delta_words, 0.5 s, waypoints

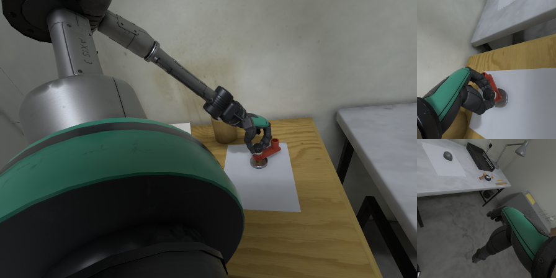R 420 197 -270, 0 100 0, 92 0 39, 96, tips 15 -12 123, 21 106 124, 4 106 125, -13 107 122, -28 104 102. L 80 412 476, -1 100 1, -90 0 -44, 21, tips 16 -24 124, 24 -61 125, 6 -60 125, -9 -40 61, -21 -39 55. Base. Head 67 32. Camera 462, -12 59 80, 98 20 0

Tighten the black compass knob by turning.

R right 0 L down 2 near 3 tipnear 1 cw 55 close 15t501472491i498514495m499514494r500500497l500499497 B500500500
